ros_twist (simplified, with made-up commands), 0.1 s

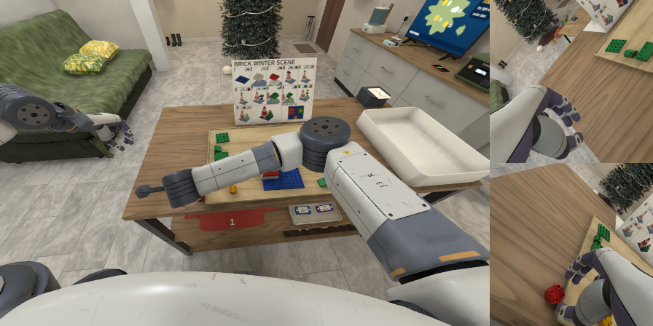R 393 193 857, 0 -1 -100, 98 21 0, 38, tips 15 20 124, 24 73 125, 6 73 125, -10 40 66, -21 39 59. L 469 430 990, 0 0 -100, -99 17 0, 16, tips 15 -31 124, 24 -62 126, 6 -62 125, -10 -40 66, -22 -39 60. Base. Head 5 51. Camera 125 8 1364, 62 5 -78, 9 -100 0

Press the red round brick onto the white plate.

right_twist: {linear: {x: 0.002, y: -0.003, z: 0.000}, angular: {x: 0.00, y: 0.00, z: 0.00}}
right_gripper: {position: 0.038}
right_thumb: {thumb_x: 0.000, thumb_y: 0.000, thumb_z: 0.000}
right_index: {index_x: 0.000, index_y: 0.000, index_z: 0.000}
right_middle: {middle_x: 0.000, middle_y: 0.000, middle_z: 0.000}
right_ring: {ring_x: 0.000, ring_y: 0.000, ring_z: 0.000}
right_little: {little_x: 0.000, little_y: 0.000, little_z: 0.000}
left_twist: {linear: {x: 0.000, y: 0.000, z: 0.000}, angular: {x: 0.00, y: 0.00, z: 0.00}}
left_gripper: {position: 0.016}
left_thumb: {thumb_x: 0.000, thumb_y: 0.000, thumb_z: 0.000}
left_index: {index_x: 0.000, index_y: 0.000, index_z: 0.000}
left_middle: {middle_x: 0.000, middle_y: 0.000, middle_z: 0.000}
left_ring: {ring_x: 0.000, ring_y: 0.000, ring_z: 0.000}
left_little: {little_x: 0.000, little_y: 0.000, little_z: 0.000}
cmd_vel: {linear: {x: 0.000, y: 0.000}, angular: {z: 0.00}}
head: {pan: 0.00, tilt: 0.00}
